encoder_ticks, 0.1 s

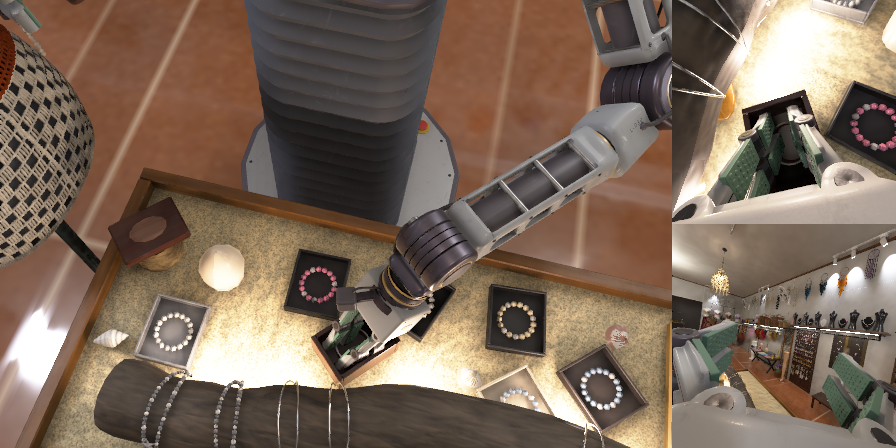R joints 15 35 4 139 -97 38 -7, 494 -135 1320, 57 78 26, 82 -55 -12, 112. L joints 33 40 -47 100 -129 63 -2, 619 136 816, 38 -36 -85, -69 -72 -1, 21. Torso joints 354. Camera 842 172 1680, -42 -11 -90, -25 97 0
2213,2451,2093,3631,943,2485,1973,112,2423,2508,1511,3188,580,2765,2025,21,354

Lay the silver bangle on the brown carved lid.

2213,2451,2093,3631,943,2485,1974,112,2431,2511,1514,3199,586,2779,2031,22,354
